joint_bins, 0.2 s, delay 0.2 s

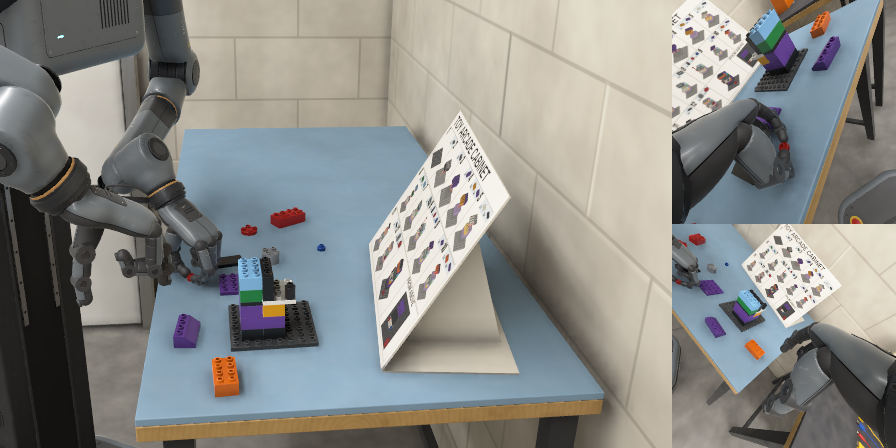R joints 6 110 -35 130 114 -21 -37, 418 -329 193, 0 0 -100, 64 76 0, 52, tips 17 0 124, 28 93 125, 6 44 75, -13 40 67. L joints -12 35 -73 112 -40 -65 80, 262 33 -1, 1 1 -100, -99 11 -1, 3, tips 17 -31 107, 25 -57 109, 6 -44 70, -13 -41 62. Torso joints 794. Base. Camera 954 -977 617, -36 85 -39, 92 40 2

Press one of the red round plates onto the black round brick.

128 128 128 128 128 128 128 140 128 128 128 128 128 128 128 128 128 128 128 128 128 128 128 129 128 127 127 0 128 128 128 128 128 128 128 128 126 128 127 127 128 128 128 128
